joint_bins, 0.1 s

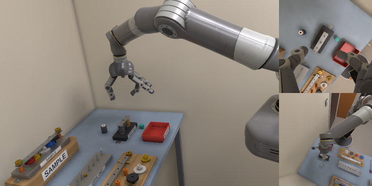R joints -28 58 -49 68 20 74 91, 785 10 1053, 14 -8 -99, -65 -76 -3, 73, tips 0 -58 176, 30 124 157, 0 38 167, -30 125 157. Torso joints 847. Base. Camera -104 815 1527, 65 -66 -37, -74 -66 -13

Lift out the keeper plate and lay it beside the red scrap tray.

131 135 128 119 130 135 142 100 128 130 127 128 128 128 128 130 128 128 128 128 128 128 128 128
